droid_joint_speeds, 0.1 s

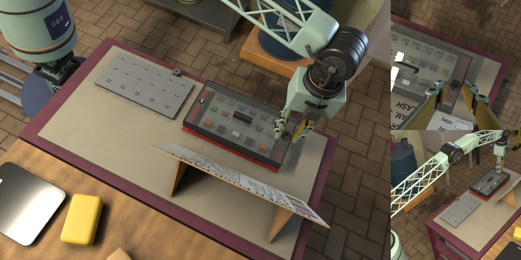R joints 7 70 29 0 80 69, 1119 -141 969, 0 0 -100, 97 24 0, 39. Torso joints 138. Base. Camera 1022 -716 1800, -16 47 -87, 89 44 8

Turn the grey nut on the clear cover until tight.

[0.01, -0.03, 0.07, 0.00, -0.04, -1.63, 0.78, 0.000, 0.000, 0.000, 0.00]
